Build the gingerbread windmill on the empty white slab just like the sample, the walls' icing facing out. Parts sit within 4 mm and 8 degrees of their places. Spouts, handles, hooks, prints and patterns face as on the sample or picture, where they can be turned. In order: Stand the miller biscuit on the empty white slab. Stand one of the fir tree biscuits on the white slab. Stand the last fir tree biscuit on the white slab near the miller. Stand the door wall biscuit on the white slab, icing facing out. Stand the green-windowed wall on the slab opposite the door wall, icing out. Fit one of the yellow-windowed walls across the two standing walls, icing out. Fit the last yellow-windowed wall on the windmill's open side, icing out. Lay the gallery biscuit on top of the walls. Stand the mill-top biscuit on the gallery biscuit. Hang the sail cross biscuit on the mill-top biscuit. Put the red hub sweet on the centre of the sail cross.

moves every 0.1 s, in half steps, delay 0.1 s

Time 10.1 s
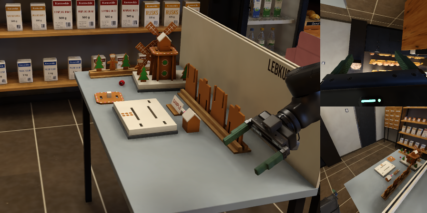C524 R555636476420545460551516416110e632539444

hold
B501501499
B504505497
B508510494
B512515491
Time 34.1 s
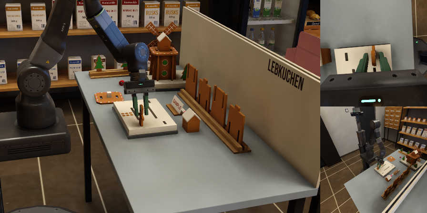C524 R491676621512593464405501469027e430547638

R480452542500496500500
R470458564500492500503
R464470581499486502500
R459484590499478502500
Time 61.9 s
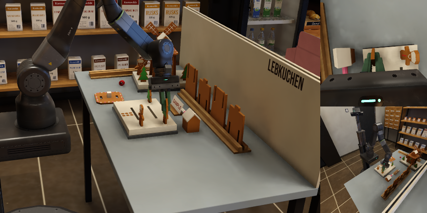C524 R514676626513591460405500469008e445555643

R498500501498500499500
hold
hold
hold
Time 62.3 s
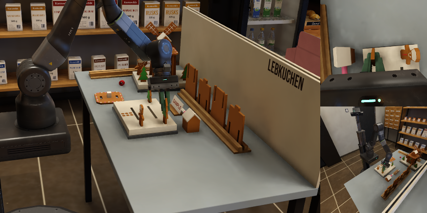C524 R514676626513590458405500469008e445555644

hold
R498510499
R496520499
R498522499
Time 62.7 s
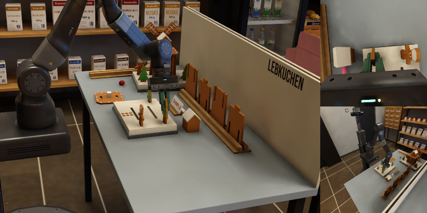C524 R514677626513590458405500469008e446555644

R498516499500500500505
R498508499
hold
hold
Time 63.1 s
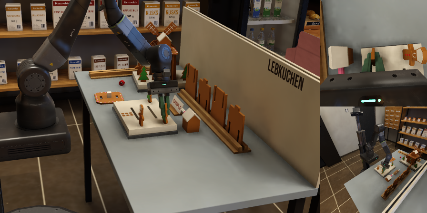C524 R514681626513590458405500469008e448557645

hold
hold
R498498499500500500514
hold
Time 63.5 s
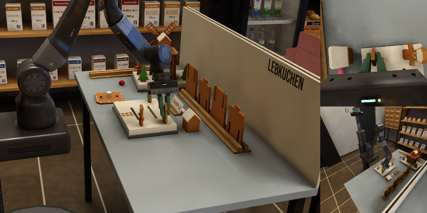C524 R514681626513590458405500469013e448557645

hold
hold
hold
R497482505
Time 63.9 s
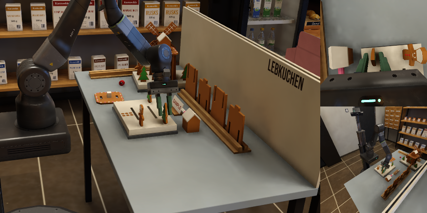C524 R514681626513590458405500469027e448557645

R495462511
R492450514
R495442517
R508432525
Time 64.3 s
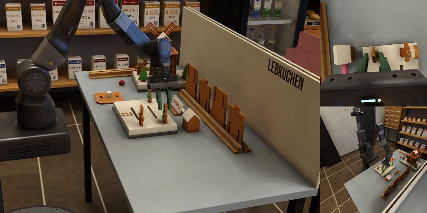C524 R513674628513590458405500469027e443554644

R527426532500500500503
R553434535
R577448537
R590464535
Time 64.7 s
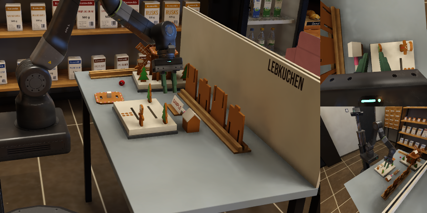C524 R519659635514590459405500469027e439552645

R595472532
R596476530
R596480530499498498500
R594482527
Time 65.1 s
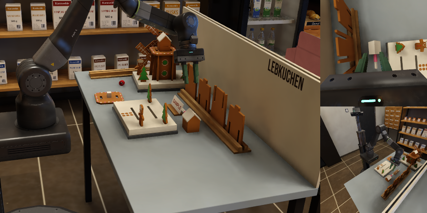C524 R541652642513590458405499469030e452560649

R588484526
R573486522
R554490515
R530502504
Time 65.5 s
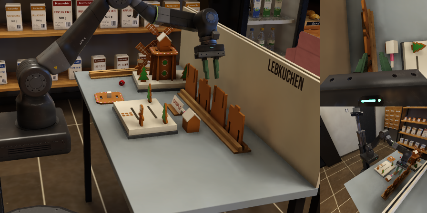C524 R560649648513590458405500469030e465573654

R512514495
R502510492
hold
hold
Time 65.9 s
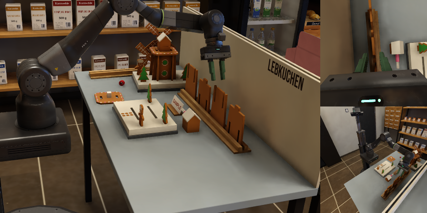C524 R564651648514590458405500469030e468577655

hold
R500512494500500500497
R502526486502500501496
R505540481
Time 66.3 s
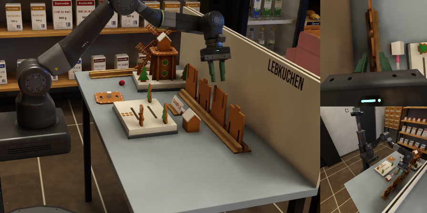C524 R565653647514590458405500469029e469578654

R506548477500500500497
R506546477
R503540480500498500497
R502528486
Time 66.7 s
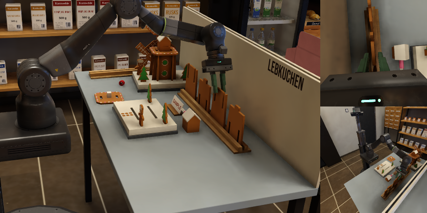C524 R566664642514590458405500468020e472581652

R502516492501500498497
R499508496
R498502499500500500497
hold
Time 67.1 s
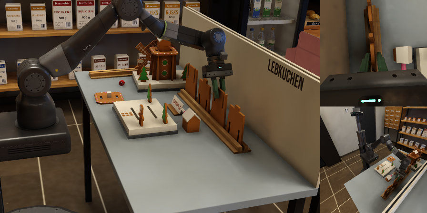C524 R567666641514590459405500468014e473582652

R498498499500500500497
hold
R498498499500500500497
hold
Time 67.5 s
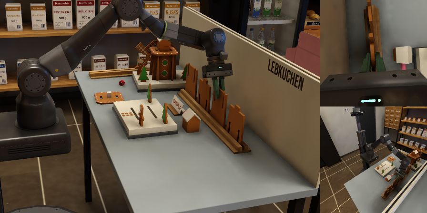C524 R567666641514590459405500468008e473582652

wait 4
R498482499
R496466501
R489454503500496500500
R481452507500490500500
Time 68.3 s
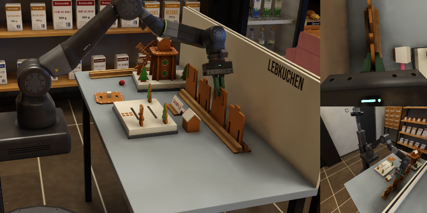C524 R566662641514590459405500468008e471579652

R470462513500480500500
R464474517500470500500
R466482518500466500500
R469488514500464500500
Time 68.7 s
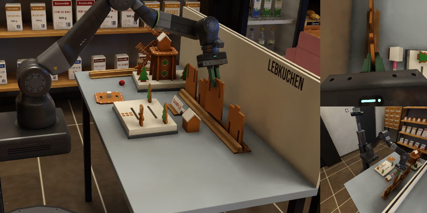C524 R560655644521590462413500451008e462569651

R472492513500464500500
R471490515500464500500
R471492515500462500500
R471492515500464500500
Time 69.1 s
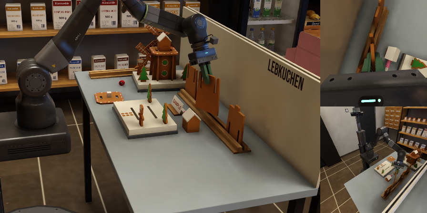C524 R555653647530590468427500432008e455563650

R472492513500464500500
R471494515500464500500
R469494514500464500500
R469494514500464500500
